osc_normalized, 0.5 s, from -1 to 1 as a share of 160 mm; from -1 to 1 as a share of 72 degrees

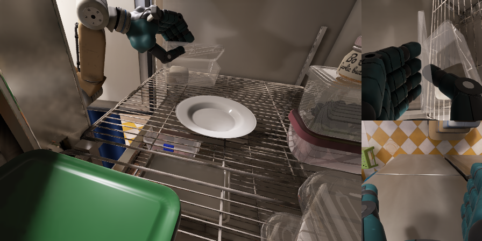R 290 -340 1436, 0 0 -100, 0 100 0, 156, tips 0 -96 181, 43 93 184, 14 93 184, -14 93 184, -43 93 184. L 659 346 1404, 68 64 -35, 9 -55 -83, 1, tips 0 15 178, 43 -12 182, 14 -12 182, -14 -12 182, -43 -12 182. Camera 810 -260 1515, -17 81 -55, 97 24 6

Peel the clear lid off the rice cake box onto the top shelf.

[-0.003, -0.001, 0.000, 0.000, 0.000, 0.000, -1.00, 0.000, 0.000, 0.000, 0.000, 0.000, 0.000, 0.000, 0.000, 0.000, 0.000, 0.000, 0.000, 0.000, 0.000, 0.000, 0.269, -0.252, 0.000, 0.004, 0.000, 0.055, 1.00, 0.000, 0.000, 0.000, 0.000, 0.000, 0.000, 0.000, 0.000, 0.000, 0.000, 0.000, 0.000, 0.000, 0.000, 0.000]
